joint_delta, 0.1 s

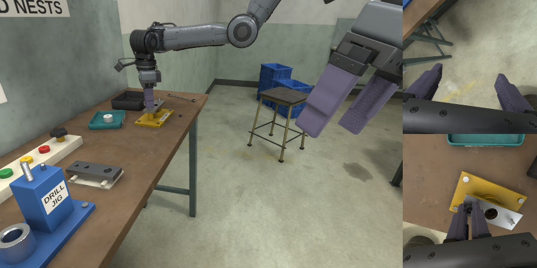R joints 19 17 36 64 -71 -88 -137, 452 -502 78, 0 0 -100, -20 -98 0, 12. L joints 3 4 -22 123 35 -111 80, 426 129 250, 21 -22 -95, -98 -2 -21, 94. Torso joints 624. Camera 703 264 364, -47 -76 -46, -86 52 2

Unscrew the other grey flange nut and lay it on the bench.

R504491515507496484444488
